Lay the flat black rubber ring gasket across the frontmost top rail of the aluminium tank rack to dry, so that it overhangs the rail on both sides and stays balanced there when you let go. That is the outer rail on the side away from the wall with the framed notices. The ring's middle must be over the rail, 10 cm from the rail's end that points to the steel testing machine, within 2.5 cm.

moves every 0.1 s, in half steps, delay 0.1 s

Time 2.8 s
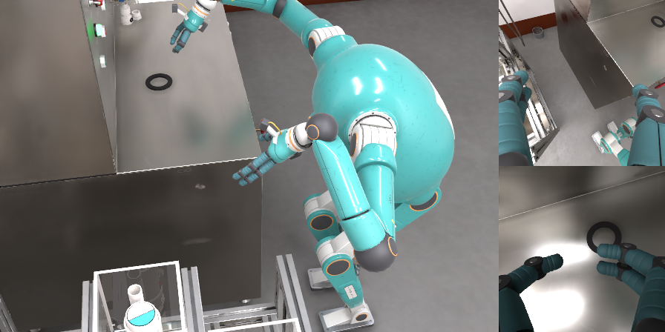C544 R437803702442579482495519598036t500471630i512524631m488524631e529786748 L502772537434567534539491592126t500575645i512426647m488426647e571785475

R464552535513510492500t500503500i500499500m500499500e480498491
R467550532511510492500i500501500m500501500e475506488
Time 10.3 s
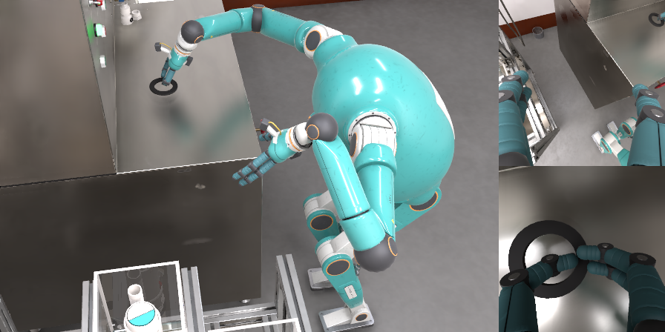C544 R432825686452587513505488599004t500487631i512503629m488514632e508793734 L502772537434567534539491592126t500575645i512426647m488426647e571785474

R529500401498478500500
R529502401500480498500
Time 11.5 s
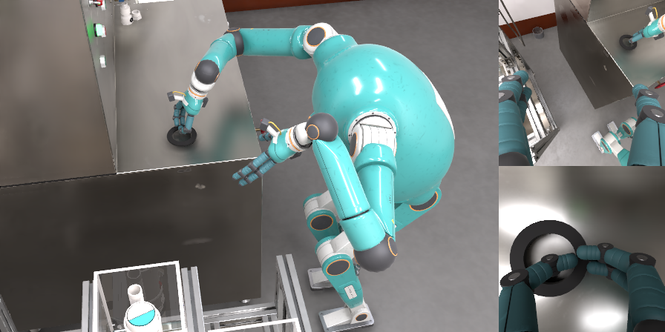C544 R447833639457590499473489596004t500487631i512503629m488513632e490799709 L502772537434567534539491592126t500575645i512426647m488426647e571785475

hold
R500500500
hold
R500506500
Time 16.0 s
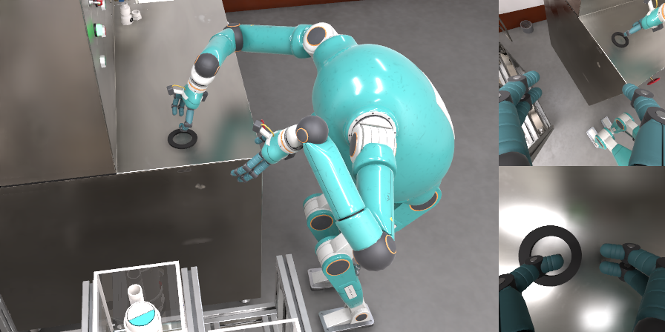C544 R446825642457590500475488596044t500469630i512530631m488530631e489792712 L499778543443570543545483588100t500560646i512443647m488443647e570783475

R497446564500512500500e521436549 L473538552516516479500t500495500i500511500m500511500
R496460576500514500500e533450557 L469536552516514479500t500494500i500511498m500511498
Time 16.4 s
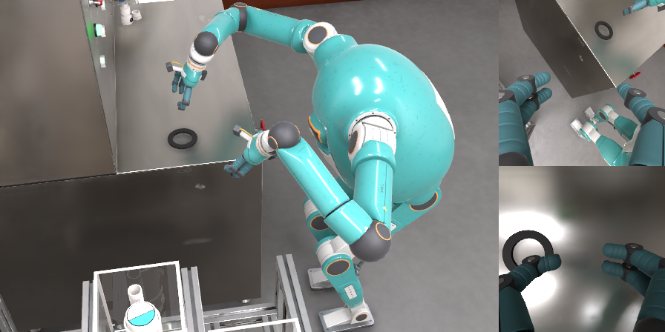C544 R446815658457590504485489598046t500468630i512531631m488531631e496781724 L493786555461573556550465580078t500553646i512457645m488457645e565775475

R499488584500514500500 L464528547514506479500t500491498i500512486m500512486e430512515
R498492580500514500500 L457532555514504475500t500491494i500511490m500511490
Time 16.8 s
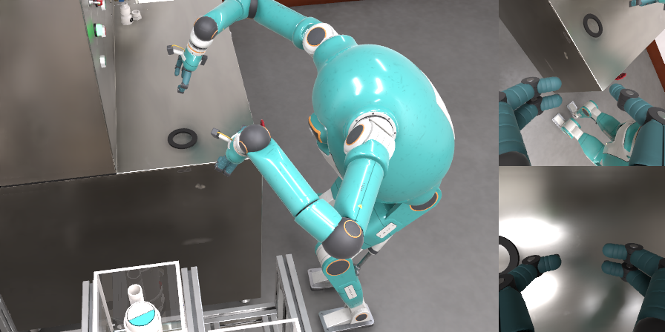C544 R445814675458590508494489599046t500468630i512531631m488531631e506775734 L485793568476573565544449574052t500541640i512472631m488472631e545781481

R500500543500506500500 L445540579501498473500t500489489i500504500m500504500
R501500528 L445542577497494474500t500490493
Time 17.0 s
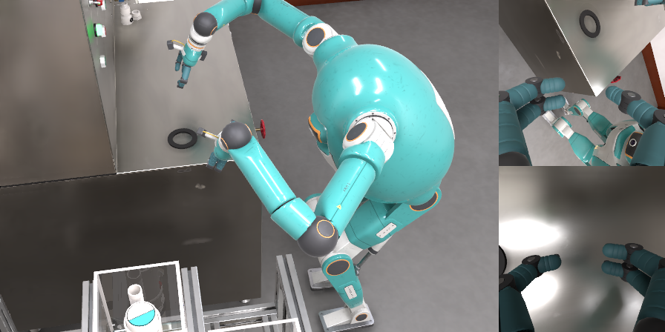C544 R445814680458590509497489599046t500468630i512531631m488531631e509774737 L479797577484574565539444573043t500534633i512473630m488473630e533785487

R501500514 L447542577492492477500t500493497
L447544577486490480500t500496500i500501500m500501500
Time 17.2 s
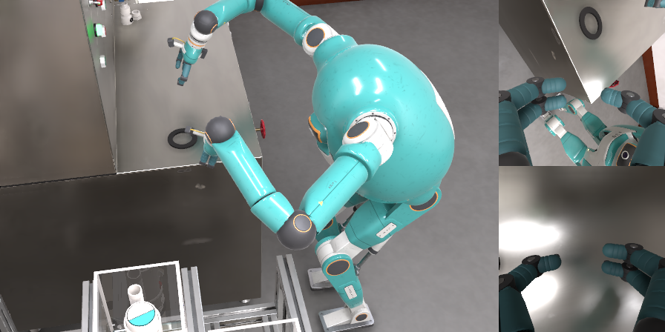C544 R445814682458590509497489599046t500468630i512531631m488531631e511773738 L473802585490577563531443576036t500528630i512475631m488475631e523787496

L449546576481488483500t500501502i500505498m500505498
L450548574477486488500t500498500i500501500m500501500
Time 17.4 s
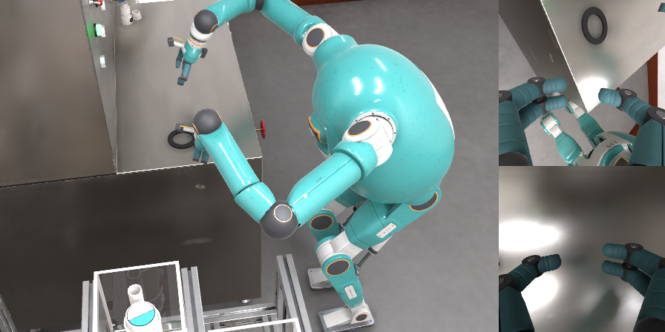C544 R445814682458590509497489599046t500468630i512531631m488531631e511773738 L468807594493582557524446581034t500528630i512476630m488476630e514787505

L452550570473484497500
L455548563470486501500
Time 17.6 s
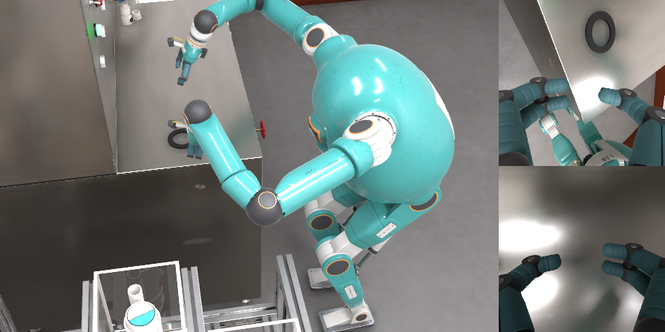C544 R445814682458590509497489599046t500468630i512531631m488531631e511773738 L462813601492587548518454587032t500527630i512477630m488477630e507785515

L457544555469486508500i500499500m500499500
L462542548468488514500
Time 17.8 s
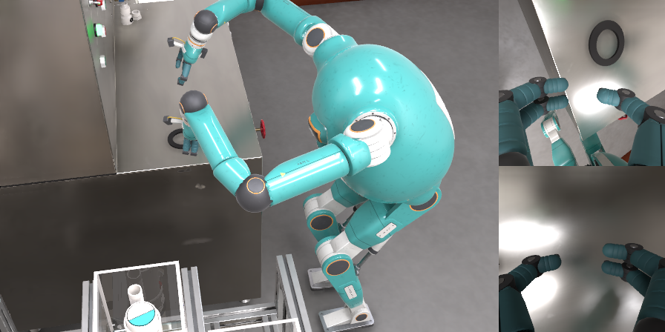C544 R445814682458590509497489599046t500468630i512531631m488531631e511773738 L458818607489592537515465592032t500526630i512477631m488477631e502783524

L467538541469492518500
L470532534471494519500
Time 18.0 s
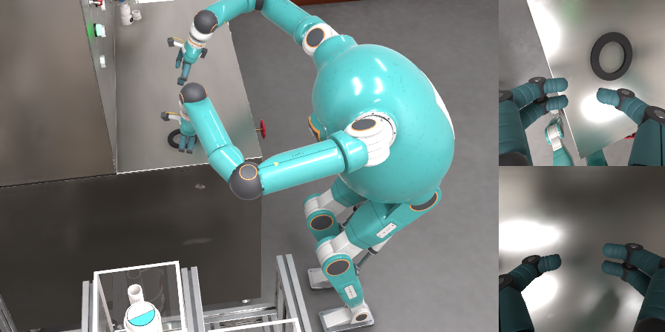C544 R445814682458590509497489599046t500468630i512531631m488531631e511773738 L454823612482595525514477596032t500525630i512476631m488476631e499782532

L472530527474496523500
L476528525474500525500
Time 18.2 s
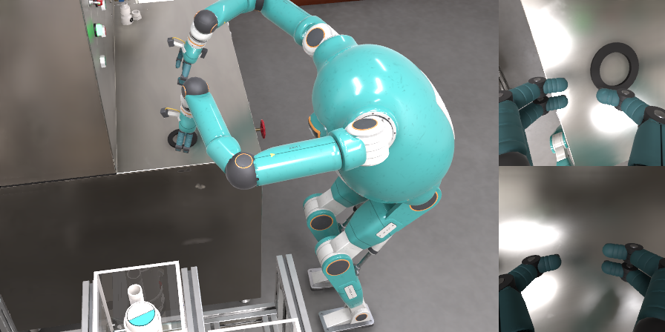C544 R445814682458590509497489599046t500468630i512531631m488531631e511773738 L451826615474595515514488598032t500525630i512476630m488476630e497780538

L482524522476504523500
L485520519480506522500
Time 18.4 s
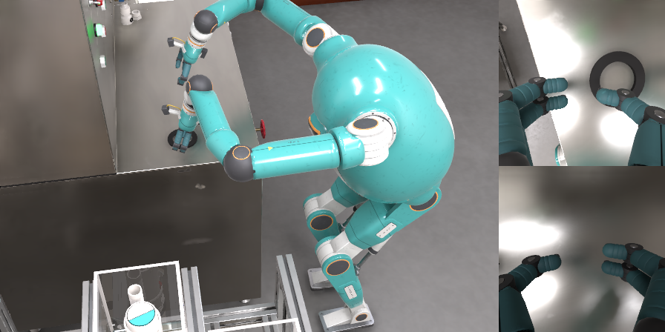C544 R445814682458590509497489599046t500468630i512531631m488531631e511773738 L448829617466594506516499599032t500525630i512476630m488476630e496780544

L490516514485508519500
L494514511488508514500
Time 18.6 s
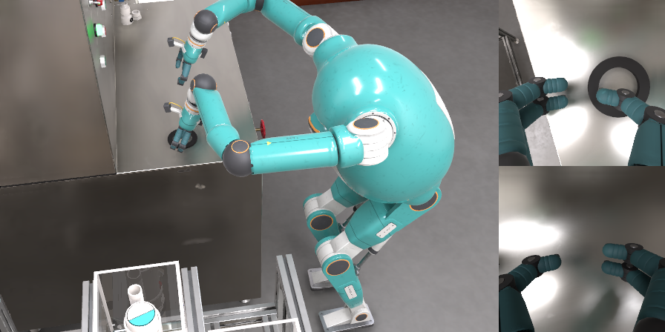C544 R445814682458590509497489599046t500468630i512531631m488531631e511773738 L447831619459591502519506598032t500525630i512476630m488476630e496779547

L495510507492504510500
L499506504495502505500
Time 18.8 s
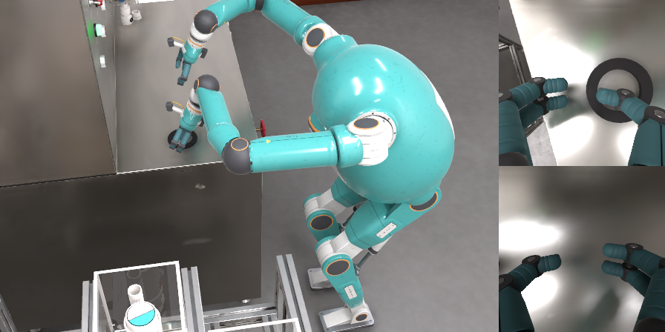C544 R445814682458590509497489599046t500468630i512531631m488531631e511773738 L446832620456590500520510597032t500525630i512476630m488476630e495780548

L500502502
hold
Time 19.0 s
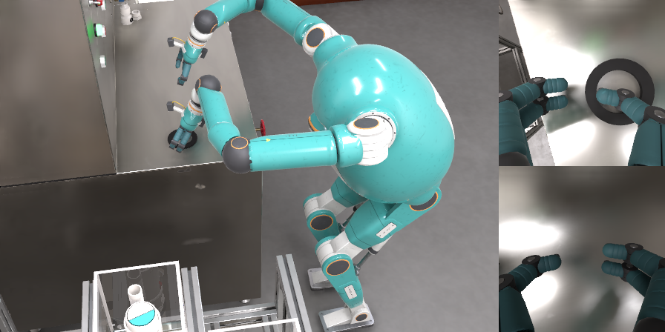C544 R445814682458590509497489599046t500468630i512531631m488531631e511773738 L446832620455589499520511597032t500525630i512476630m488476630e495780548

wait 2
L499502504
L499506508
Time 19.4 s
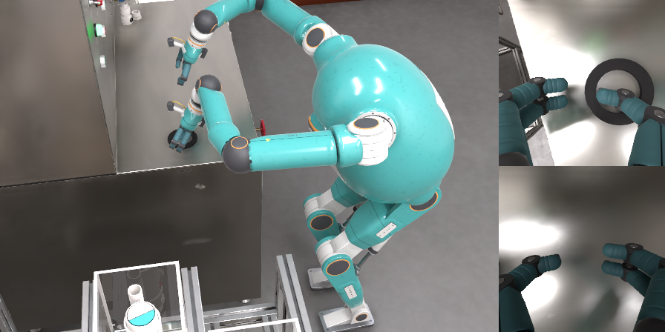C544 R445814682458590509497489599046t500468630i512531631m488531631e511773738 L446832620455589499520511597032t500525630i512476630m488476630e495780549

L500508510
L499508508
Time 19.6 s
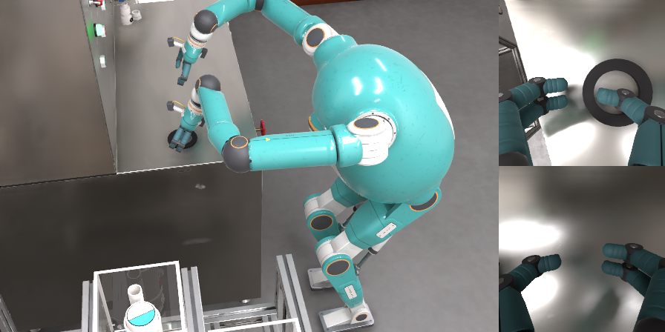C544 R445814682458590509497489599046t500468630i512531631m488531631e511773738 L446833621455589499520511597032t500525630i512476630m488476630e495780550

L499506508
L499508508
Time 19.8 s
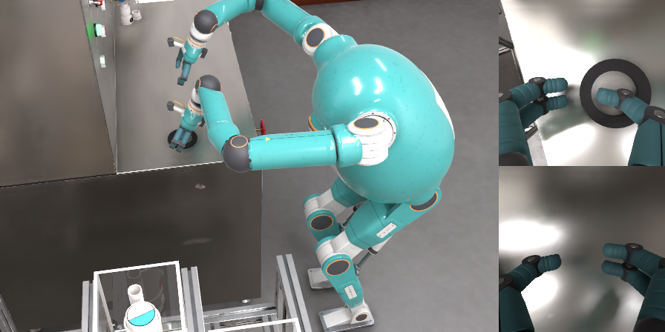C544 R445814682458590509497489599046t500468630i512531631m488531631e511773738 L446834622455589499520511597032t500525630i512476630m488476630e495780551

L499510504
L500510500
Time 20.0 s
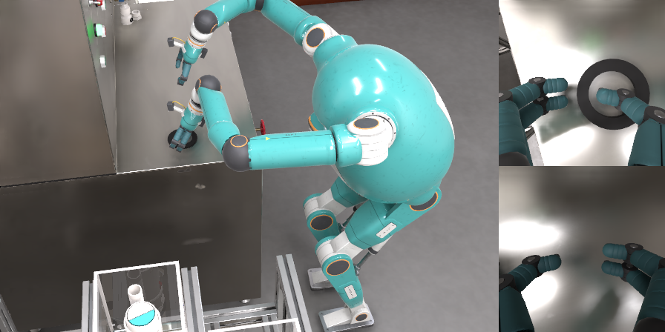C544 R445814682458590509497489599046t500468630i512531631m488531631e511773738 L446835623455589499520511597032t500525630i512476630m488476630e495781552

L500510500
L500510500
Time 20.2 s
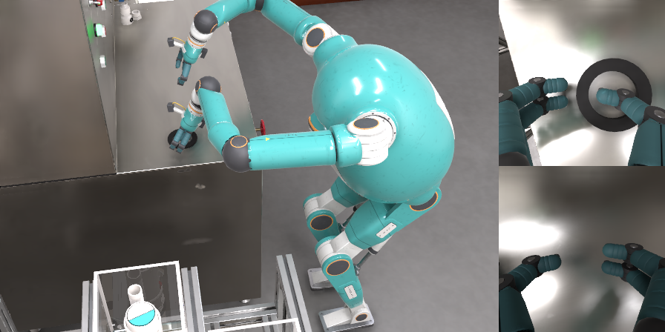C544 R445814682458590509497489599046t500468630i512531631m488531631e511773738 L446836623455589499520511597032t500525630i512476630m488476630e495782552

L500512500
L500512500
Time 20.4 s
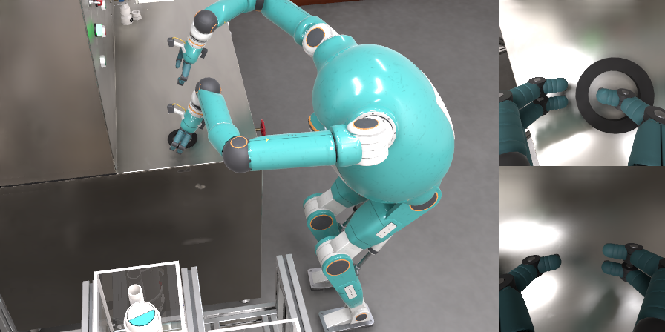C544 R445814682458590509497489599046t500468630i512531631m488531631e511773738 L446837623455589499520511597032t500525630i512476630m488476630e495782552

L500512500
L500500500
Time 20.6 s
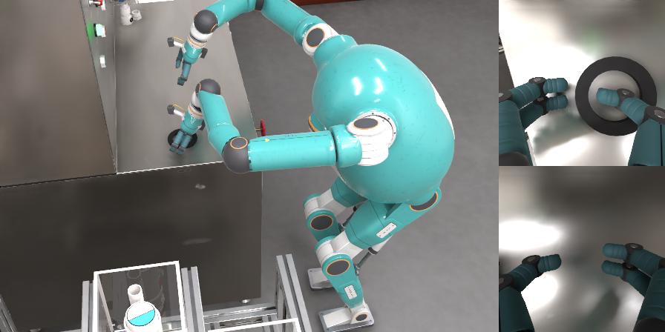C544 R445814682458590509497489599046t500468630i512531631m488531631e511773738 L446838623455589499520511597032t500525629i512476630m488476630e495783552

hold
hold
hold
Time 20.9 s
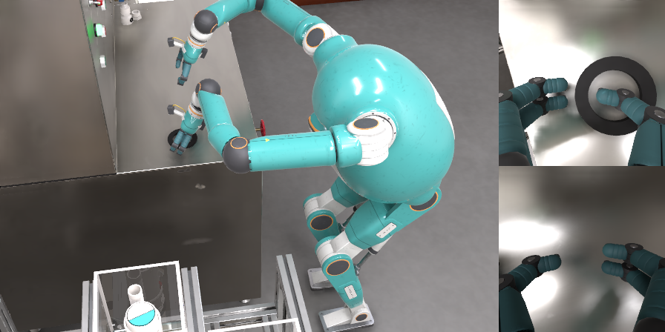C544 R445814682458590509497489599046t500468630i512531631m488531631e511773738 L446837623455589499520511597032t500525630i512476630m488476630e495782552

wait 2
Lt500497500i500502500m500502500
Lt500495500i500505500m500505500
L500502500t500495500
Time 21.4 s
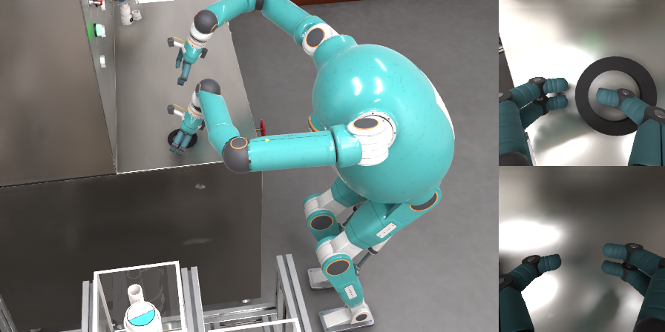C544 R445814682458590509497489599046t500468630i512531631m488531631e511773738 L446837623455589499520511597030t500524630i512477630m488477630e495782552

Lt500496500i500505500m500505500
Li500505500m500504501
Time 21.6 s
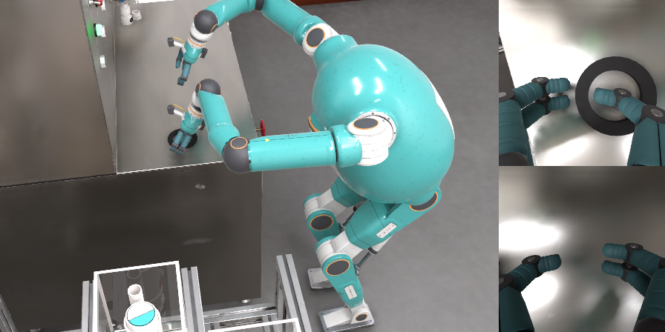C544 R445814682458590509497489599046t500468630i512531631m488531631e511773738 L446838623455589499520511597023t500521630i512480630m488480630e495783552

Lt500498500i500505500m500504501
Lt500497500i500505500m500504501
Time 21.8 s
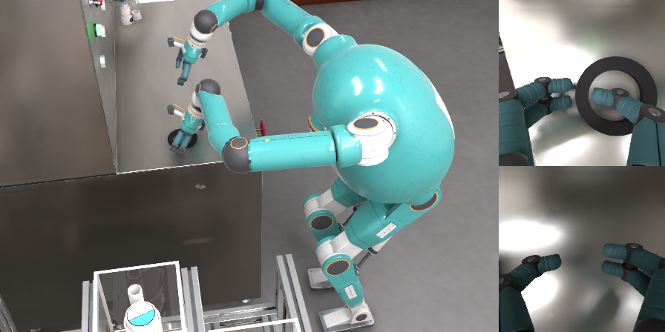C544 R445814682458590509497489599046t500468630i512531631m488531631e511773738 L446837623455589499520511597019t500519630i512483631m488482630e495782552

Lt500496500i500505500m500505501
L500504502t500496500i500505500m500505500
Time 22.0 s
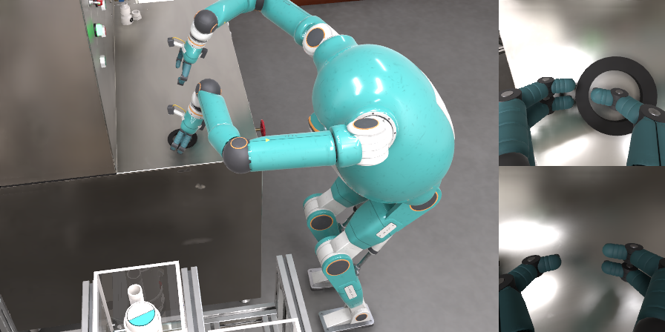C544 R445814682458590509497489599046t500468630i512531631m488531631e511773738 L446837623455589499520511597015t500518630i512486631m488484630e495782552

Lt500496499i500505500m500505500
Lt500496500i500505500m500505501
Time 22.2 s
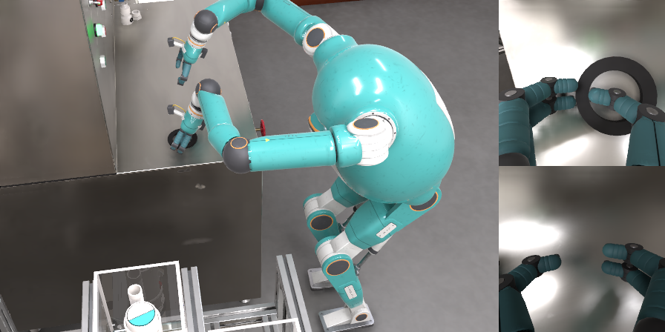C544 R445814682458590509497489599046t500468630i512531631m488531631e511773738 L446837623455589499520511597010t500515630i512489631m488487630e495782552

Lt500501500i500505500m500499501
Lt500500499i500502500m500500501
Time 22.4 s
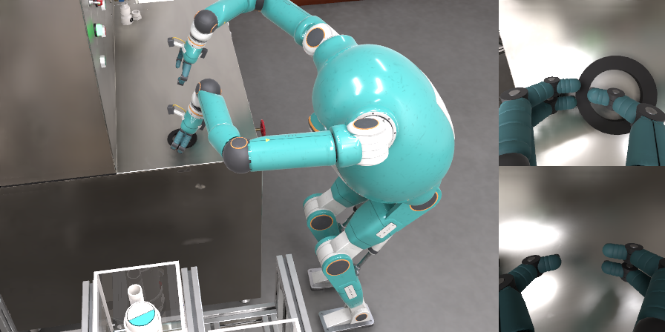C544 R445814682458590509497489599046t500468630i512531631m488531631e511773738 L446837623455589499520511597008t500515630i512492631m488487631e495782552

L500504500t500497498i500501499m500503499
Lt500496498
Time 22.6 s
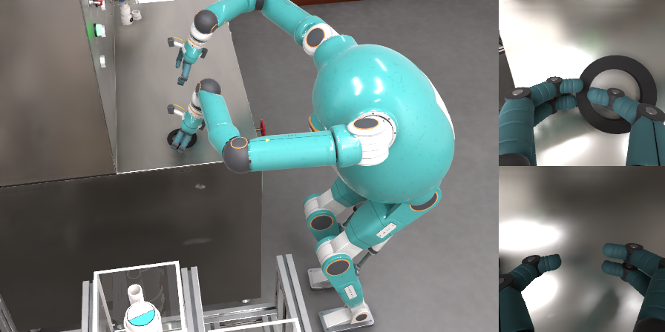C544 R445814682458590509497489599046t500468630i512531631m488531631e511773738 L446837623455589499520511597008t500515630i512493631m488487630e495782552

Lt500496498i500501499
Lt500496498m500504499
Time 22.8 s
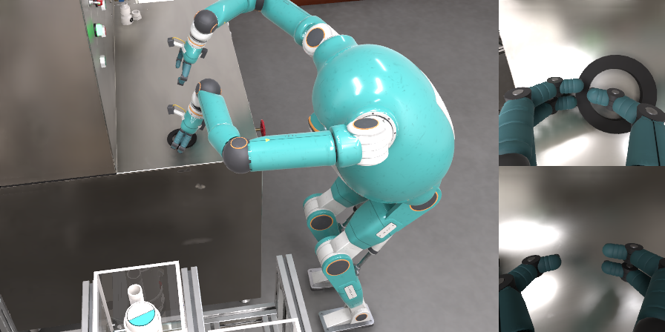C544 R445814682458590509497489599046t500468630i512531631m488531631e511773738 L446837623455589499521511597007t500514630i512494630m488487630e495782552

Lt500495497i500502499m500505498
hold
L500500500t500494497i500502499m500506498
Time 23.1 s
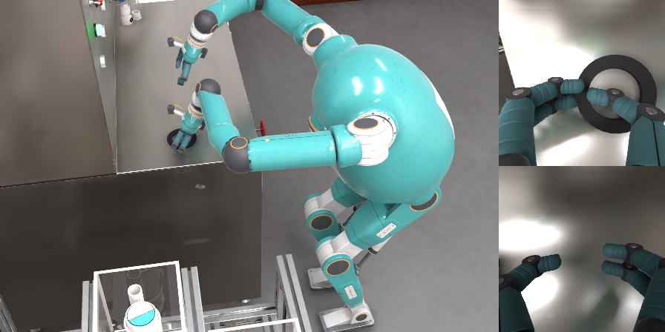C544 R445814682458590509497489599046t500468630i512531631m488531631e511773738 L446837623455589499521511597006t500514630i512495629m488487630e495782552

L500494500
L500488500t500493496i500502499m500507497
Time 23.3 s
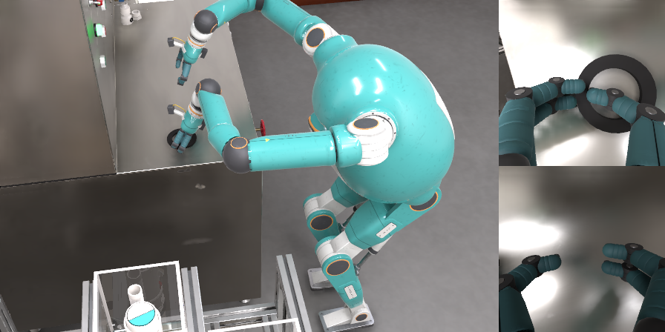C544 R445814682458590509497489599046t500468630i512531631m488531631e511773738 L446837623455589499521511597006t500514630i512496629m488487631e495782552

L500478498t500494497
L503468495t500496498i500501500m500507497
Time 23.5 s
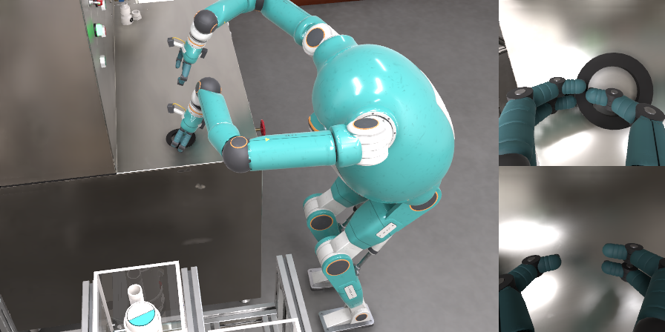C544 R445814682458590509497489599046t500468630i512531631m488531631e511773738 L446835623455589499520511597004t500513630i512497628m488486631e495781551

L505462493
L506460489
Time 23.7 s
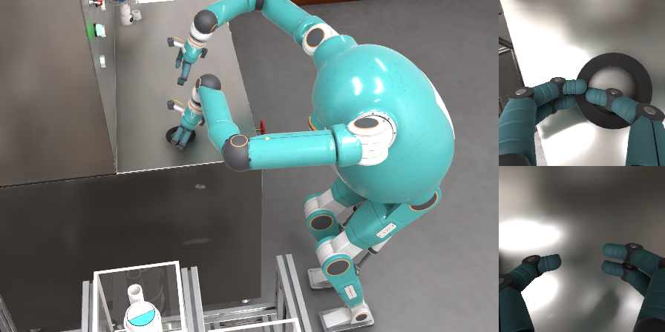C544 R445814682458590509497489599046t500468630i512531631m488531631e511773738 L447831622455589499520511597004t500513630i512497628m488487631e495779550

L506472491i500499500
hold
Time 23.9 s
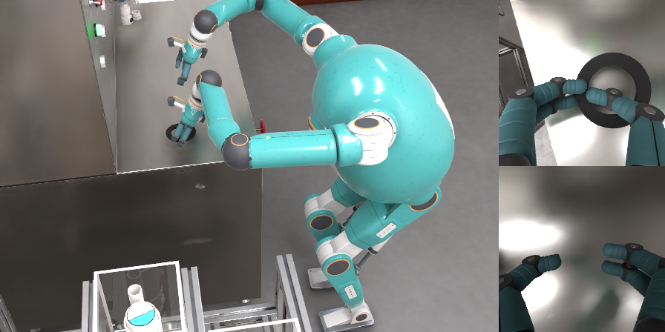C544 R445814682458590509497489599046t500468630i512531631m488531631e511773738 L447827621455589499520511597004t500514630i512497629m488487631e495777549

hold
hold
L504490489
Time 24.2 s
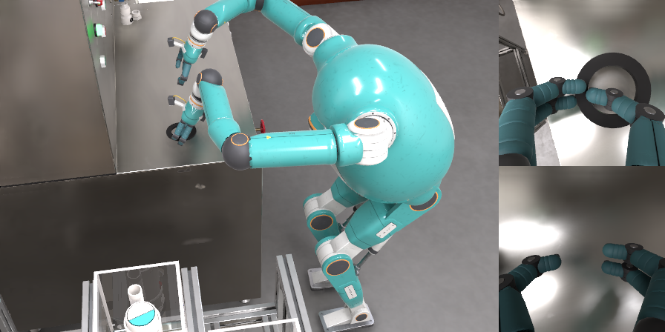C544 R445814682458590509497489599046t500468630i512531631m488531631e511773738 L447827621455589499520511597005t500514630i512496628m488487631e495777549

L512478475
L517466458500494502500
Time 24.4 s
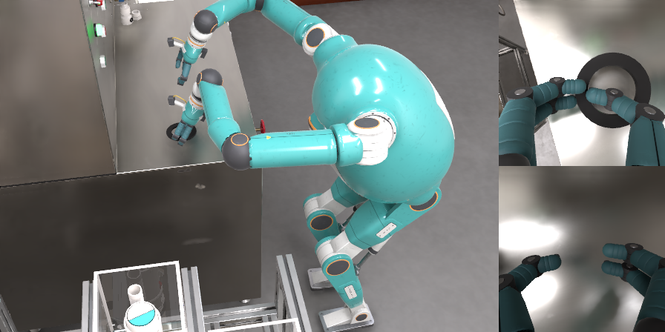C544 R445814682458590509497489599046t500468630i512531631m488531631e511773738 L448826619455589499520511597005t500514630i512496628m488487631e495776546

L520460443500486502500
L521458425500480502500
